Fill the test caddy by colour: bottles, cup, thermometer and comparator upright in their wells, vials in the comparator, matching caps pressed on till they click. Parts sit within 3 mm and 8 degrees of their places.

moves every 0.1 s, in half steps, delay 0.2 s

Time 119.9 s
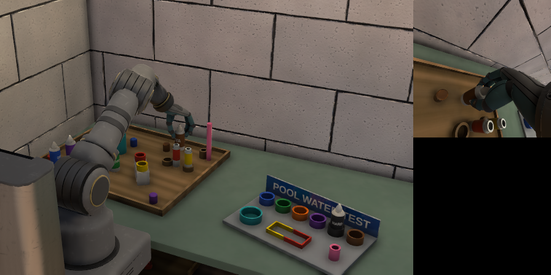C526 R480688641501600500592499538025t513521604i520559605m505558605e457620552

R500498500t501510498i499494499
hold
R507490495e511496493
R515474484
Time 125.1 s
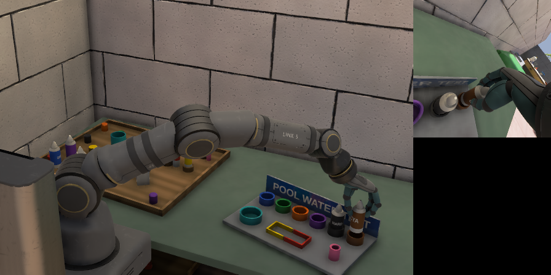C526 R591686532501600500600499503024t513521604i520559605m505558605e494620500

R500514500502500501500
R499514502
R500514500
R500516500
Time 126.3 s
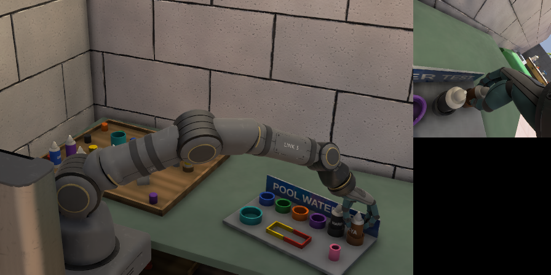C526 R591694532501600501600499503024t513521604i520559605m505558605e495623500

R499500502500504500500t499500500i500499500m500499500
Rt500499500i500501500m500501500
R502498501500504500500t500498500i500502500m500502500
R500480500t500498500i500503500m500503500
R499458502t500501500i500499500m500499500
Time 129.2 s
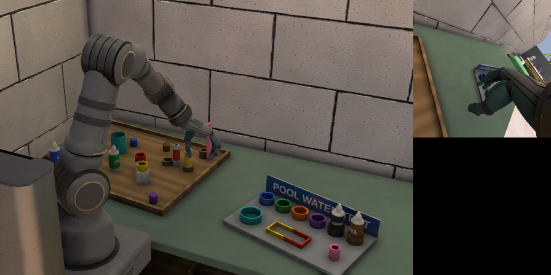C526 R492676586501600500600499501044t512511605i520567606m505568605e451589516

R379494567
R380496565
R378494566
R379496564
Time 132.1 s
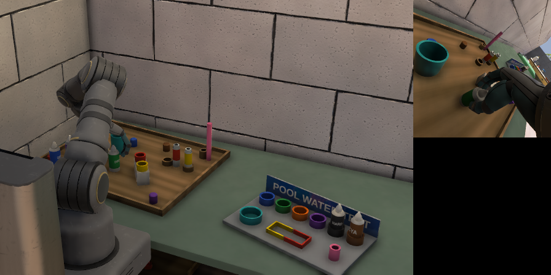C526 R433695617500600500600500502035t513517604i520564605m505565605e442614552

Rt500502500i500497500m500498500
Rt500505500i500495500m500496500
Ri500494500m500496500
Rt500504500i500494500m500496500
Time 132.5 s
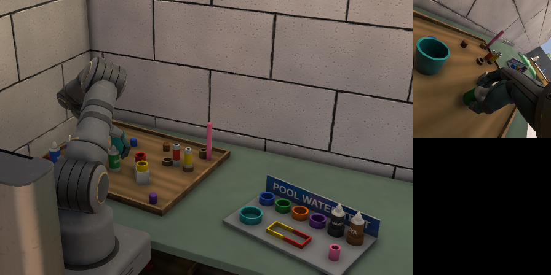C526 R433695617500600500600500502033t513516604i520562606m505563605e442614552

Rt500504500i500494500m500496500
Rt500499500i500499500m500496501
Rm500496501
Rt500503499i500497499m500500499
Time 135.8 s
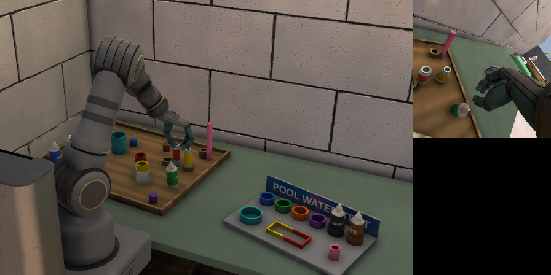C526 R486677594500600501600500501010t514530602i519550604m505554604e455593522

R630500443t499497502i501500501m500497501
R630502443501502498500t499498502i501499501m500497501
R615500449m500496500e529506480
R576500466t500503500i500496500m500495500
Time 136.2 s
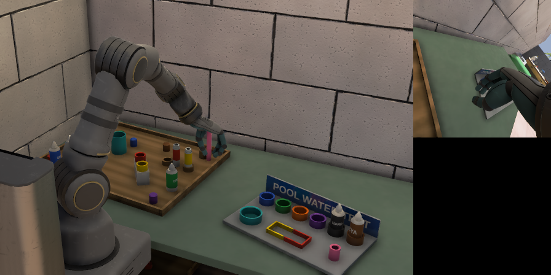C526 R508677585500600501600500501012t513527604i520550605m505552605e458592517

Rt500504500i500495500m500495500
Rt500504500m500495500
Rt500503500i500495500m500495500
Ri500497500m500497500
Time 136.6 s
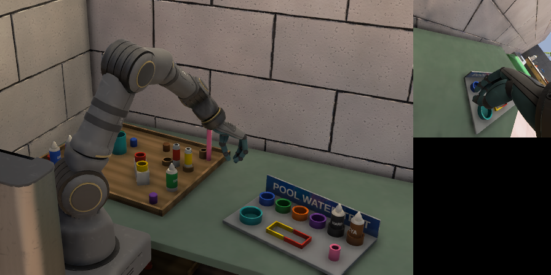C526 R518677581500600501600500500003t513530604i520546605m505547605e461593515

R487494503t500493500i500509500m500509500
R468484508500498500500t500487500i500514500m500515500
R439474515500496500500t500483500i500519500m500519500
R410468522499492502500t500484500i500518500m500516500
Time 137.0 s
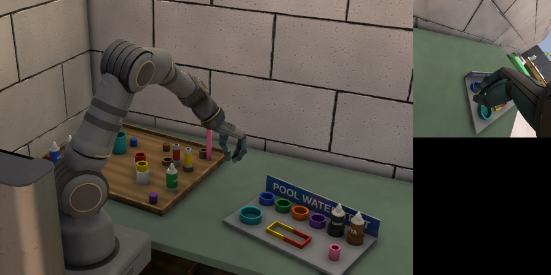C526 R515675581500600501600500501017t513524604i520553605m505554605e460592515

R387480529499492502500
R374500532497490500500
R371528532498490499500m500502500
R378548530499490502500
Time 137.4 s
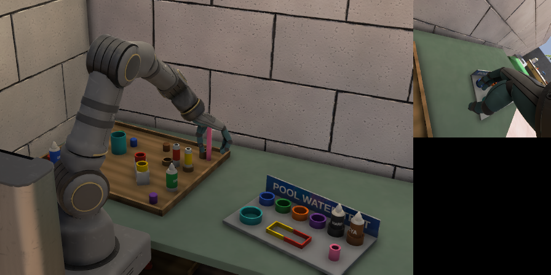C526 R499672585500600501600500505043t513512604i520567605m505567605e452589514

R396554524499492502500
R420548520
R447532514
R474516507500498500500
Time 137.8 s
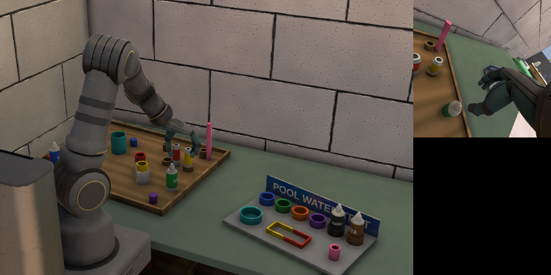C526 R480680590500600500600500510044t513511604i520568605m505567605e451590519

hold
hold
hold
R503514500e513506506
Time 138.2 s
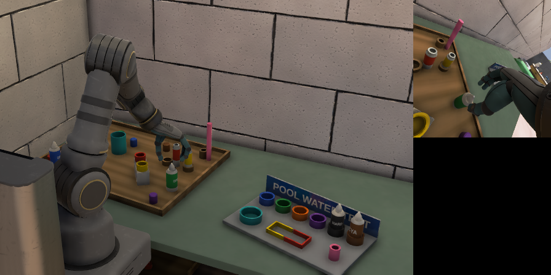C526 R477682591500600500599500511044t513511604i520568605m505568605e451591521

R503530500
R503550500
R501558498t500504500i500497500m500497500
R500556500i499498500m500498500
R501544498t500508499i499496499m500496499
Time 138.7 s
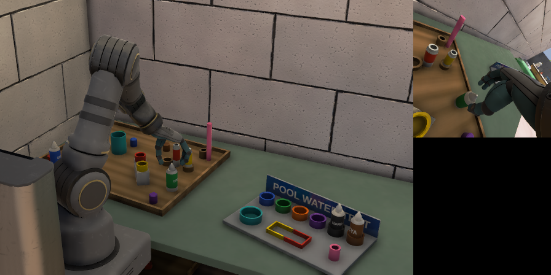C526 R477688591500600500599500510044t513511604i520568605m505567605e454593524

R500526500t500501500i500499500m500499500
R501512498t500504500i500497500m500497500
Rt500498500i500500501m500500501
Rt500501500i500498500m500498500
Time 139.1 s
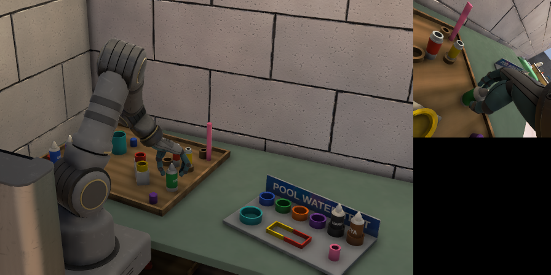C526 R477695590500600500599500511036t513516604i520565605m505564605e456596527

R502500501t500504500i500495500m500495500
Rt500504501i500494500
Ri500495500m500495500
Rt500504500i500495500m500495500
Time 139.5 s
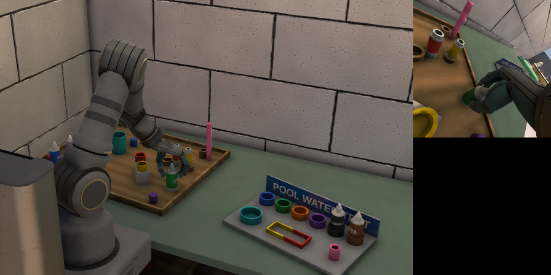C526 R477695590500600500599500511029t513518604i520560605m505560605e456596527

Rt500501500i500499500m500499500
Rt500506498i500498499m500498499
Rt500510498i499496499m500497499
R501496498t501512497i499495498m500495498
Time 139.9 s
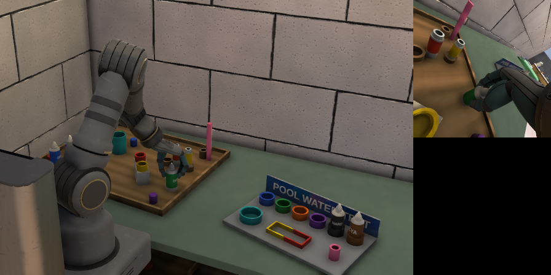C526 R477695591500600500599500511027t513519605i520558606m505558606e456596527

R501484498
R500470500i499494499m500494498
R502462501
R502462501t500510498
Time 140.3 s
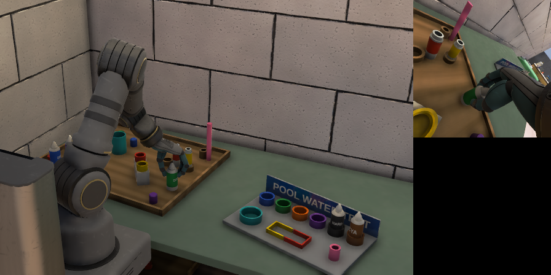C526 R477693590500600500599500511024t513521604i520558605m506558605e456595526

R503472500
hold
hold
R500498500
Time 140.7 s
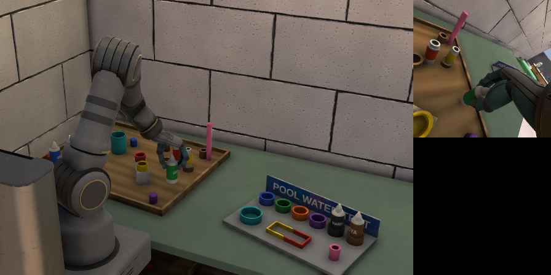C526 R477688590500600500599500511024t513520604i520557605m506557605e454593523

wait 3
R521490494
R543480485
R576468476500502500500
R600460468
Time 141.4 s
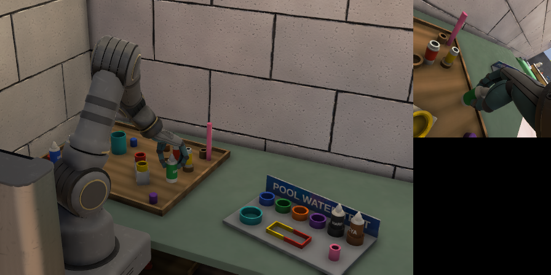C526 R478687590500600500599500511024t513520604i520557605m506557605e453592522

R621464461
R630472456
R634480454e529502474
R636484456501502498500
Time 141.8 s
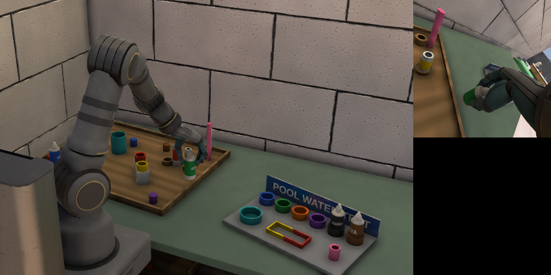C526 R495682585500600500600500510024t513520604i520557605m506557605e454590516

R637486454
R637488454
R636492456
R636498456500502497500
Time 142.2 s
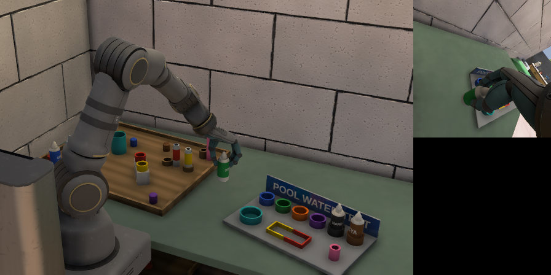C526 R518679577500600500600500509024t513520604i520557605m506557605e460592513

R629518458
R617538460e569542497
R595544469
R570540477
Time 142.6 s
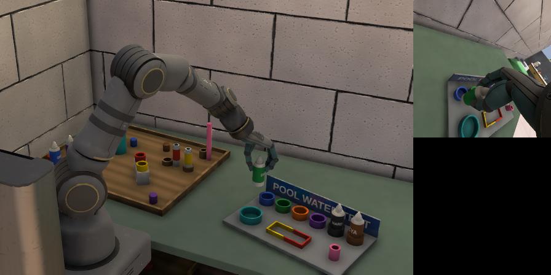C526 R540680570501600500600499508024t513520604i520557605m506557605e470597512

R541524487
hold
hold
hold
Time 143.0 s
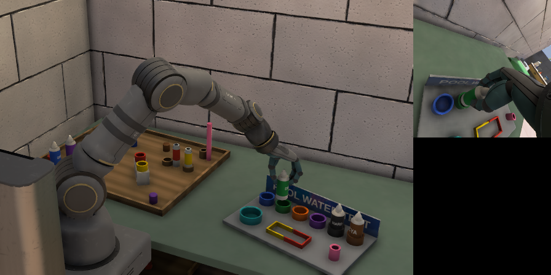C526 R551686566501600500600499508024t513520604i520557605m506557605e477602512

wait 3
R499500502
hold
R499500502
hold
hold
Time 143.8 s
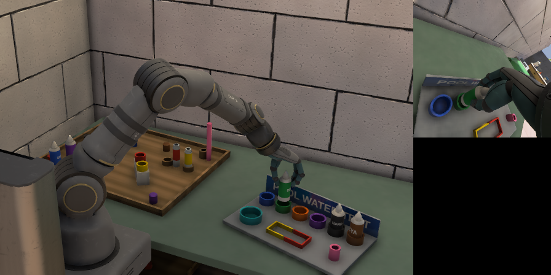C526 R551686566501600500600499508024t513520604i520557605m506557605e477602512

R500504500
R500510500
R500514500502500501500
R500514500
R500512500
R500514500
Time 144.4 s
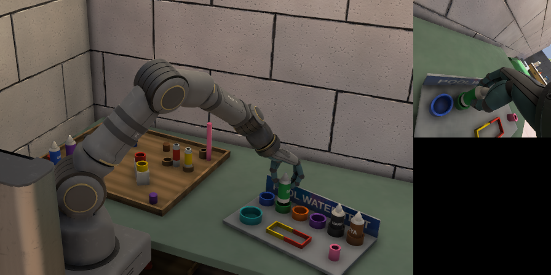C526 R551688566501600501600499508024t513520604i520557605m506557605e477602513

R500516500
R500522500
R500524500
R500524500
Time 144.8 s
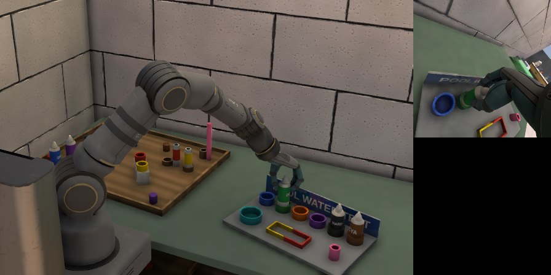C526 R551691566501600501600499508024t513520604i520557605m506557605e478603513

R500516500
R500508500
hold
hold
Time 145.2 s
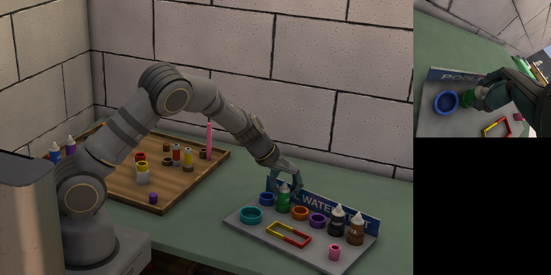C526 R551694566501600501600499508024t513520604i520557605m506557605e479604514

R499500502500498500500t501508498i500496499m499496499
R499500502500496500500t500503500i500499500m500499500
Rt500499500i500501500m500501500
R500496500500496500500t500498500i500501500
R500478500t500498500i500502500m500502500
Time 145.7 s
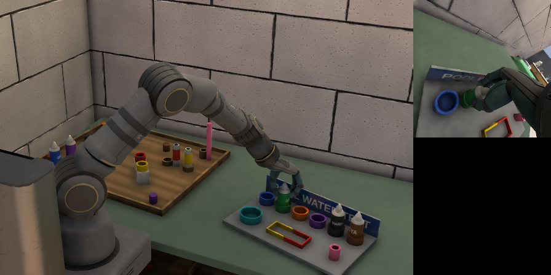C526 R551694566501600501600499509025t513520605i520558606m505558605e479604514

R499456502t500501500i500499500m500499500
R489434504t500498500i500503500m500503500
R472428509t500492500i500509500m500508500
R441438519t500492500i500509500
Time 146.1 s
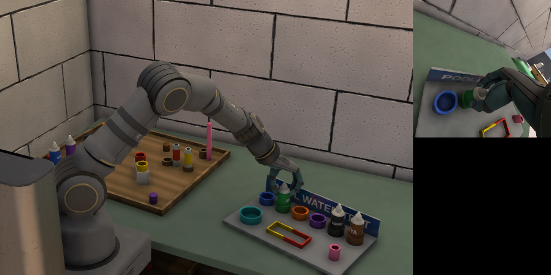C526 R551690566501600501599499511028t513518605i520559606m505559605e477602513

R411456531499498502500
R385476538t500498500e440464501
R372486544499496502500e439466502
R366490546e441470504
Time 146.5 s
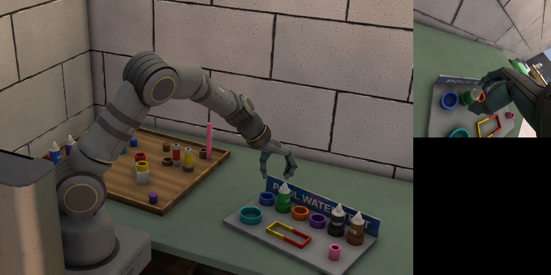C526 R541680570501600501599499511044t513511605i520568606m505567605e468595512

R364492547500496500500e442476505
R364494544e447480506
R364494544499498502500
R364492544499496502500
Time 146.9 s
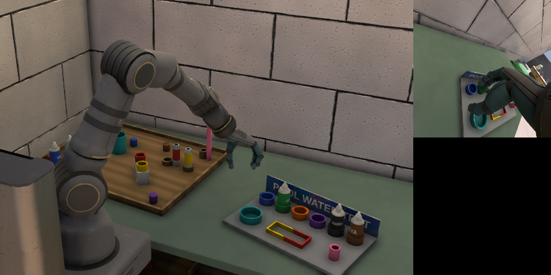C526 R518679577501600501599499513044t513511605i520568606m505568605e458591513

R366492546
R366492546
R364492547499496502500
R366492546
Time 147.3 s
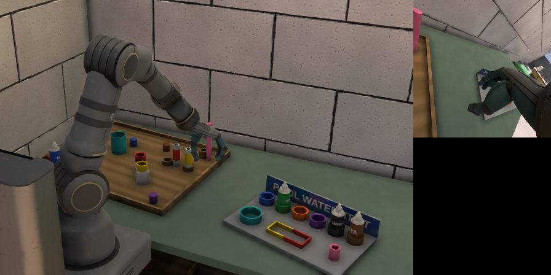C526 R495677585501600501599499515044t513511605i520568606m505568605e451589514

R366494546
R364494544499496502500e497512536
R364492544e499516543
R366492546502496501500e498520550
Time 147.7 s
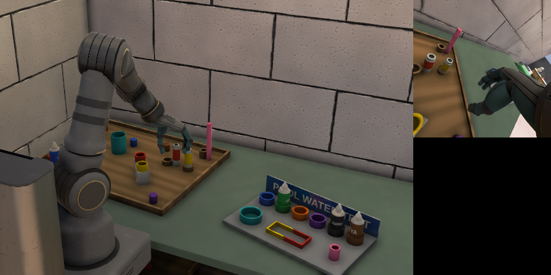C526 R469676593501600500599499517044t513511605i520568606m505568605e448590519

R366492546
R366492546502496501500
R366494546
R366496546499496502500
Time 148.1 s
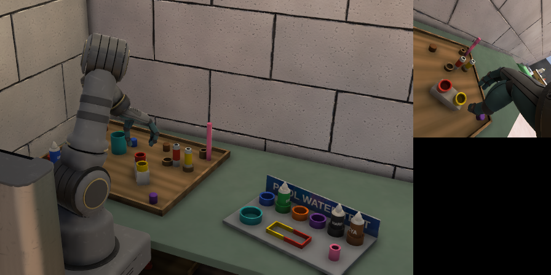C526 R449675600500600501598499518044t513511605i520568606m505568605e447593528

R367502544
R372520541e456558577
R383538537500498500500e453564575
R406546530
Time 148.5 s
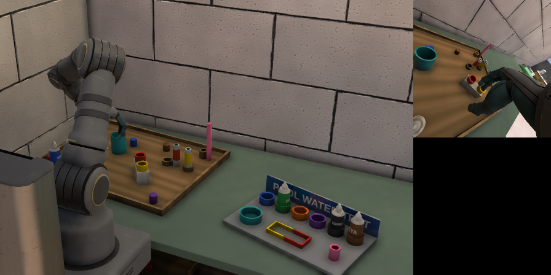C526 R426675608500600500598500520044t513511605i520568606m505568605e441601540

R433542523500498500500
R462528513502498501500
hold
hold
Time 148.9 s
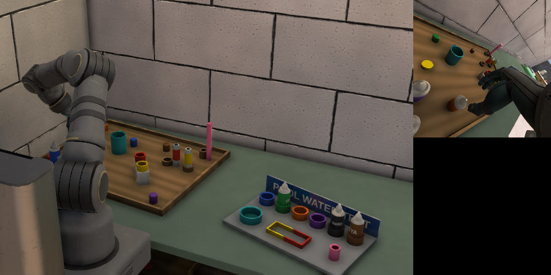C526 R411682613500600499598500521044t513511605i520568606m505568605e434610549

hold
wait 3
R506498499
hold
hold
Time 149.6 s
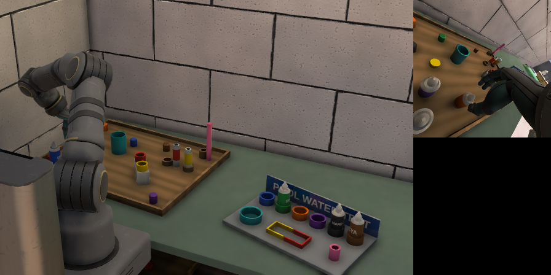C526 R409683613500600500598500521044t513511605i520568606m505568605e434610549

hold
hold
R501512498
R501528498
R501548498
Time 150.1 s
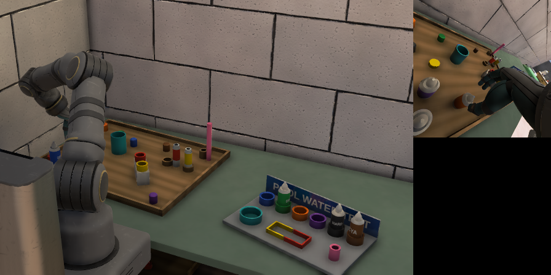C526 R410683613500600500598500521044t513511605i520568606m505568605e434610549

R503558500t500503500i500497500m500497500
R503554500t500504500i500499500m500498500
R501542498t501508499i500497499m500496499
R501526498t500501500i500499500m500499500
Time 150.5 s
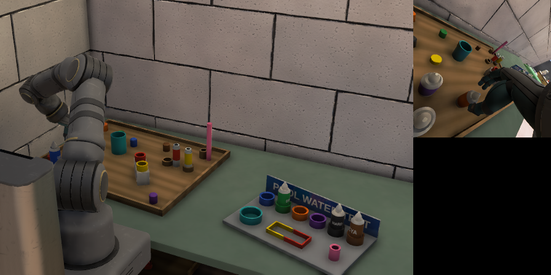C526 R410691613500600500598500521042t513512605i520567606m505566605e433613552

Rt500504499i500497499m500497499
Rt500498500i500499500m500500501
Rt500501500i500498500m500498500
Rt500503500i500496500m500496500
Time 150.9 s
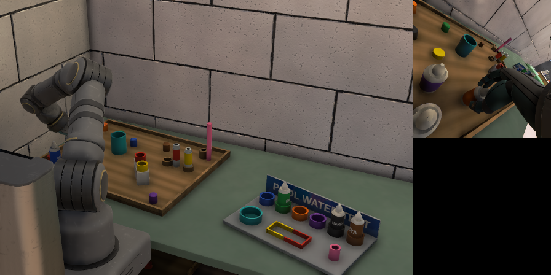C526 R410695613500600500598500521035t513517604i520564605m505564605e433615552

Ri500496500m500495499
Rt500504500i500496500m500495500
Rt500503500i500496500m500495500
Rt500498500i500496500m500501500
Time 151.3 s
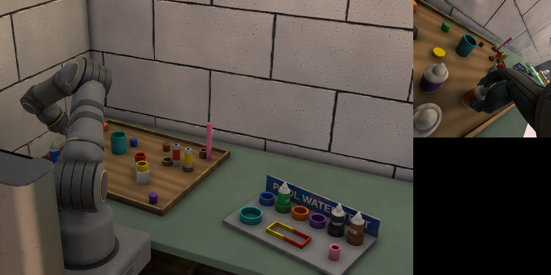C526 R410695613500600500598500521028t513519604i520560605m505560605e433615553

Ri500496500
Rt500504500i499500500m500498500
Rt501510498i500499499m500495499
Rt500508499i500501500m500496499
